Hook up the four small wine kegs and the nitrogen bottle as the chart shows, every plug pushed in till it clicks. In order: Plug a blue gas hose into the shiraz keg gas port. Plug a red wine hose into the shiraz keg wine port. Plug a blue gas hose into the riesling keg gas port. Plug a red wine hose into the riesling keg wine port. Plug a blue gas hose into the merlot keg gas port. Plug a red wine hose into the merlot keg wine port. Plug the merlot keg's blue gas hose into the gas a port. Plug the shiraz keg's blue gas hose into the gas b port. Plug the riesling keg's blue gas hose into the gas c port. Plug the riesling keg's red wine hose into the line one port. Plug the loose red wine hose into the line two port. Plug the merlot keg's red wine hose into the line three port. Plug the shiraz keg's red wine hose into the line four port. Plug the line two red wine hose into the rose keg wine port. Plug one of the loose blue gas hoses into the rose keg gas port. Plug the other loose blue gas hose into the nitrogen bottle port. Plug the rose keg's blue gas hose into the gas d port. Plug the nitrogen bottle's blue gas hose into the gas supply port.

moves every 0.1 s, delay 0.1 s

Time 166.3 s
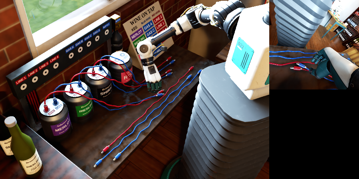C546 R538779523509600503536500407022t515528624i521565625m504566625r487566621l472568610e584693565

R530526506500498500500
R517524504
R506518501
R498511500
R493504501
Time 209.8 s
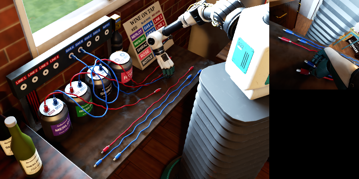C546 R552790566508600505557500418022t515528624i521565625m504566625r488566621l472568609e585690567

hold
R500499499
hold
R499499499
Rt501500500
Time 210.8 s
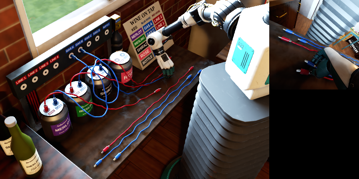C546 R552791565508600505557500418022t515528624i521565625m504566625r488566621l472568609e585691566

R501505497
R500503498
R500502499
hold
Rt500501500
hold
Rt500505500i500495500m500497501r500495500l500495500
hold
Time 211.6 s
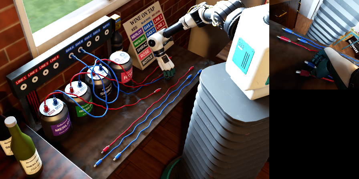C546 R553792565508600505557500418022t515528624i521565625m504565624r488566621l472568609e585692566

Rt500506500i500495500r500495500l500494500
Rt500506500i500495500m500496501r500495500l500494500
R500502500500500500500t500507499i500495500m500496500r500495500l500494500
Rt499508499m500496500r500495500l500494500
Rt499503499i500500499m500496500r500495500l501494500
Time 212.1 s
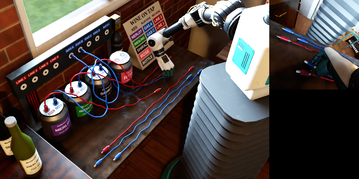C546 R552792565507600505557500418013t516531625i521559626m504559625r488558622l472558610e585692566

Ri500500499m500496500r500495500
Rm500496500r500496500
Rt500507498i500496499m500501500r500499500l500501500
R501502499t500512497i500494499m500501500
Rt500514496i500494498m500500499
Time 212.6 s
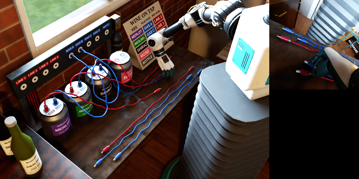C546 R552792565507600505557500418012t516531625i521559625m504557625r488552622l473553610e585692566

Rt500513497m500499500
hold
hold
R501498499t501515496i499493498
R501493499t502524491i499488496m500496498
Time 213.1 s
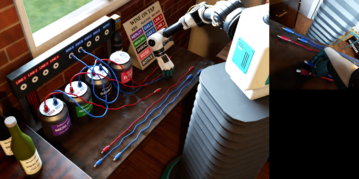C546 R552792565507600505557500418011t516532625i521558625m504557624r488553622l473554610e585692566

R501482499t503529488i499484494m500494497
R500472499t503529488
R500465499
R500465499
R500475498i499482493m501493497r500498499
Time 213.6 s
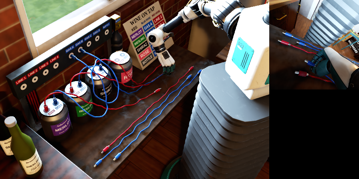C546 R552780565507600505557500418008t516535624i521560626m503557625r487554622l473554610e582675573

hold
hold
hold
hold
hold
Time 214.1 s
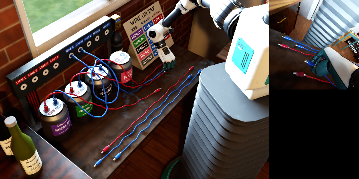C546 R552778565507600505557500418009t516535624i522560626m504557625r487554622l473554610e580671574

hold
R501497498
hold
hold
R500497499
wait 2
R495490495498496499500
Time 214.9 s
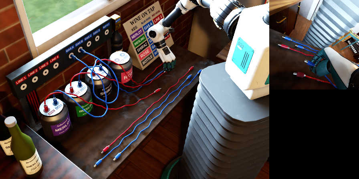C546 R553778565508600505557500418009t516535624i522560626m504557625r487554622l473554610e580670574

R490482489494493497500
R481472481490489495500
R476466474488488494500
R471461471489487496500
R468459472490488498500
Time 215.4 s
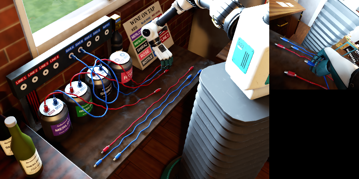C546 R545767557514599492569485429009t516535624i522560626m504557625r487554622l473554610e574672573

R465459477491489501500
R462459482492490503500
R460460487493491506500
R458461490494491509500
R458463492495491513500
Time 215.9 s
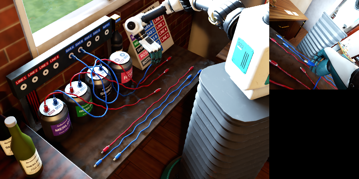C546 R526747547511598481581480445008t516535624i522560626m504558625r487553622l473554610e566674570

R457465493496491516500
R457468496497492517500
R459471498498492518500
R461472501498492519500
R463472503499491519500
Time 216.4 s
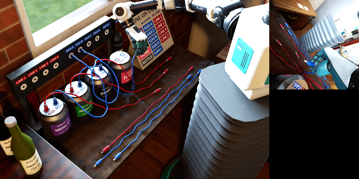C546 R503732545488596475591501459008t516535624i522560626m504558625r487553622l473554610e559672567

R466474504499491518500
R468476504499491518500
R471480504499491518500
R473484504500490518500
R476489502500489517500
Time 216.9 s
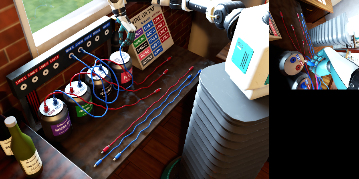C546 R484720548461587468591532476009t516535624i522560626m504558625r487554622l473554610e555670566

R479493499500488516500
R482497496500487516500
R485500494501487516500
R487501492502486515500
R488502491502486514500
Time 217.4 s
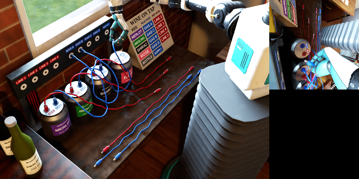C546 R475718546448575460584554493009t516535624i522560626m504558625r487554622l473554610e555669566

R488503490503485513500
R488505489504485512500
R487505489504484512500
R487505490505484511500
R485505491506484511500
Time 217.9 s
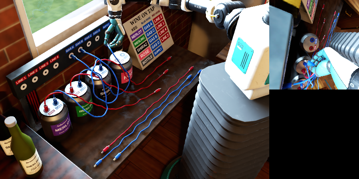C546 R468721541445566449569570518009t516535624i522560626m504558625r487554622l473554610e555673565

R484504491507485511500
R482503494508486510500
R480502498509486510500
R482501501508489509500
R487500503507492507500
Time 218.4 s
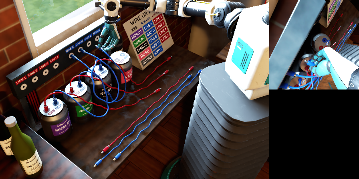C546 R459723539448564443547577543009t516535624i522560626m504558625r487554622l473554610e550679560

R494499502
hold
hold
hold
hold
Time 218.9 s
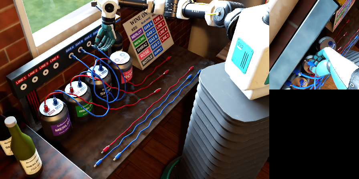C546 R456723540448564444542577549009t516535624i522560626m504558625r487554622l473554610e550680559

hold
R501499500
hold
hold
hold
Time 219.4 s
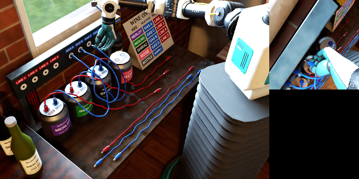C546 R456724540448564444542577549009t516535624i522560626m504558625r487554622l473554610e550680559

hold
hold
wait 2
R497498502
R494498506499501499500
R493498506
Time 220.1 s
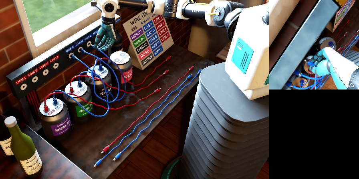C546 R455723542448564444542577548009t516535624i522560626m504558625r487554622l473554610e548680558

R494499504
R495499503
R496498503
R496498503
R497498502
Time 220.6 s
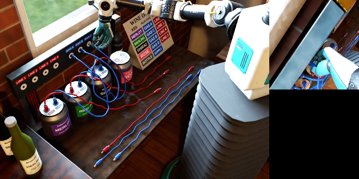C546 R452724544448564443543577547009t516535624i522560626m504558625r487553622l473554610e545681555

R498498501
R499498501
hold
hold
R497498502500501500500t504536482i498478491m501490496r500498500l500499500
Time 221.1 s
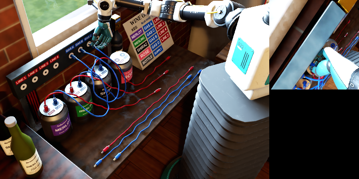C546 R452724544448564443543577547009t516535624i522560626m504558625r487554622l473554610e545681555

R495498504t505538480i497477490m501489495
R494497504500501500500r501494497
R494496503499501500500t505538480i490478491m500488494r501493497
hold
hold
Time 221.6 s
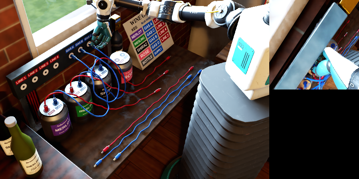C546 R451723545449564443545577546008t513536624i518560626m504559626r487553622l472553610e542681552

R497498502501501500500t507538480i502474489m501487494l500499500
hold
hold
hold
R497499503
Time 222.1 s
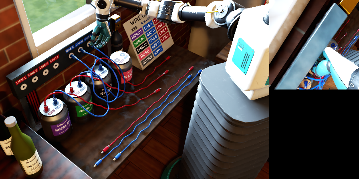C546 R450723545449564443545577546008t514536624i518560626m503558626r487553622l472552610e542681552

R495499504500501500500
R494498505
R494498506500502499500
hold
R494499505
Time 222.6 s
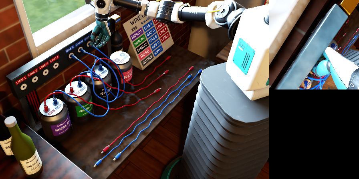C546 R450723545450565442547576544008t513536624i518560626m503558626r487553622l472552610e540680551

hold
hold
hold
hold
R497498502500501501500
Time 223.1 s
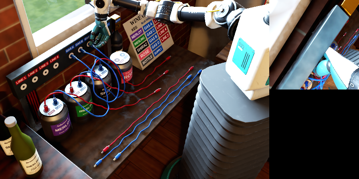C546 R449723546449565443547576545008t513536624i518560626m503558626r487553622l472552610e540680550

Rt507537481i502475489
R500498500500500500500t505528488i502480492m501492496r501498498l499503500
R503498497t503508497i503494497m501500498r501507499l500507500
R504497497t502494500i501504499m500506499r501511500l500515500
R505495499t501492500i500505499m501507500r501510500l500511500
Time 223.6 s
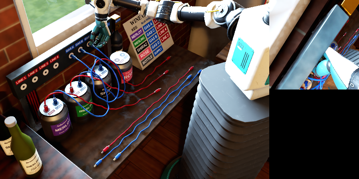C546 R450723546450564443547576544012t514535624i521562626m503561625r487559621l472560610e541681552

R510490503t501492500i500505499m501506500r500508500l501507500
R515485508m501502501r500503500l500503500
R521480511t500499500i500501500
R525477513501500499500
R526480516503504495500
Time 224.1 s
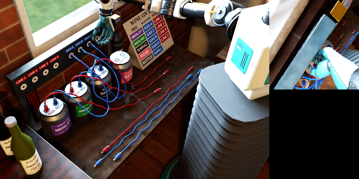C546 R458716551450566444548575545023t515528624i521566625m504566626r488566622l472568610e548675560

R526484519505509490500i500499500
R526489521506512487500
R526493522507512487500
R527497524508512487500
R528500526508513487500
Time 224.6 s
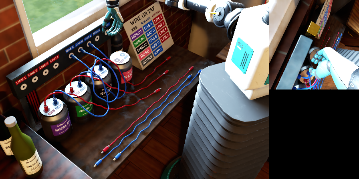C546 R470713562455580460569560541023t515528624i521565625m504565626r488566622l472568610e552666565

R529504527508513487500
R530507527508513487500
R531512526507513487500
R531516524507513487500
R533523521506514487500
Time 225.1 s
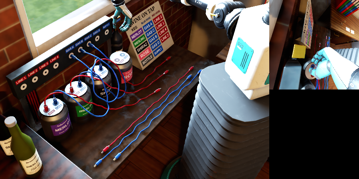C546 R486720578469593482589535528023t515528624i521565625m504565626r488566622l472568610e555662568

R534528518505514488500
R535533513504515488500
R536536508503516489500
R536537501502516490500
R538536498502517490500
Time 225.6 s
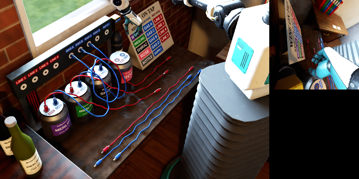C546 R504738583484599494599516503023t515528624i521565625m504565626r488566622l472568610e559665569

R538533494501517491500
R539532491500518492500
R538530489500518493500
R539529486501518493500
R538527484501518494500
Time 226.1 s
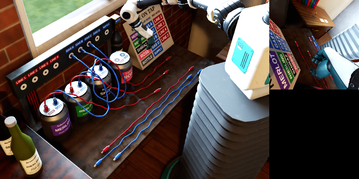C546 R521754580495600498597504475023t515528624i521565625m504565626r488566622l472568610e565669570

R538526481502518494500
R536525479502519495500
R535525477503519495500
R533524478504519496500
R529524479504517497500
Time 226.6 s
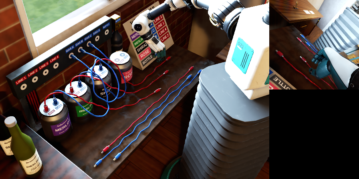C546 R540769569505600504582498443023t515528624i521565625m504565626r488566622l472568610e572671572

R522521484504515499500
R514516490503511500500
R507508495502506500500
hold
hold
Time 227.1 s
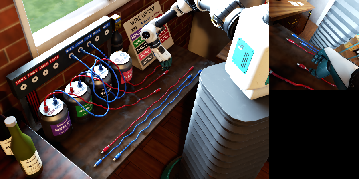C546 R546775566506600507574500433023t515528624i521565625m504565626r488566622l472568610e577675572

hold
hold
hold
R500497499
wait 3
R504512504
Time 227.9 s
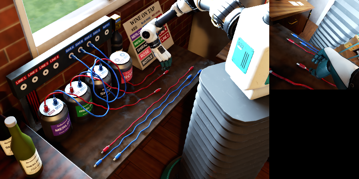C546 R545775566506600507574500433023t515528624i521565625m504565626r488566622l472568610e577675572

R507526508
R509532507500500500500
R507526504
R504520501
R502516499
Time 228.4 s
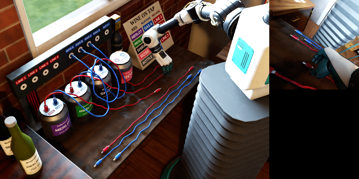C546 R549789569506600506574500433023t515528624i521565625m504565626r488566622l472568610e581691566

R500512499
R500509499
hold
hold
hold
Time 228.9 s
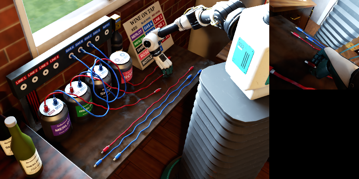C546 R549792569506600506574500433022t515528624i521565625m504565625r488566622l472568610e580695563

R499501499t500504500i500496500m500496500r500495500l500494500
R499502499
Rt500504500i500496500r500495500l501494499
R499501500t500503500i500496500m499497501r500495500l501493499
Rt500503500i500496500m499497501r500495500
Rt500499500i501500500m500497501r500495500l500496500
